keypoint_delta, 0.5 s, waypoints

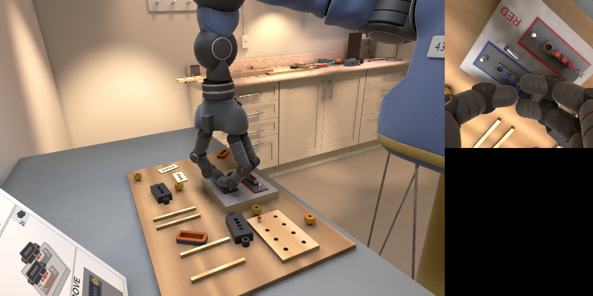R -14 274 519, -1 100 0, 85 0 -52, 0, tips 0 -12 159, 15 10 161, -15 7 159. Camera 319, -2 36 93, 100 6 0

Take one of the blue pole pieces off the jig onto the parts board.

R500500500494500504506500496t500497500i500505500m500506501
